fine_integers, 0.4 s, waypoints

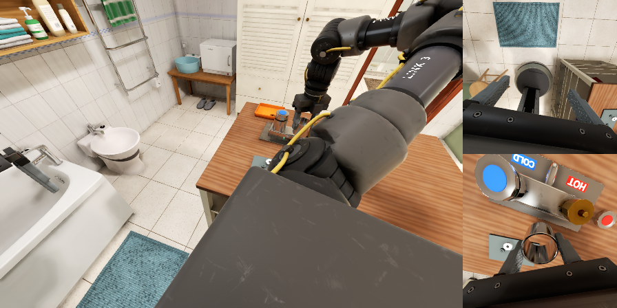R 136 -678 143, 0 0 -100, -76 -65 0, 57. L 457 10 285, 0 0 -100, 0 -100 0, 110. Base. Head -59 46. Camera 92 -69 543, 36 -60 -72, -86 -52 0
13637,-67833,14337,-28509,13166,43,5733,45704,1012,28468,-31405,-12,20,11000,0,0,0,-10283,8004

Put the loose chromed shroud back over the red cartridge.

9775,-74090,18787,-28510,13185,54,4752,45692,967,28478,-31407,-11,19,11000,-3,1,-1,-10278,8003
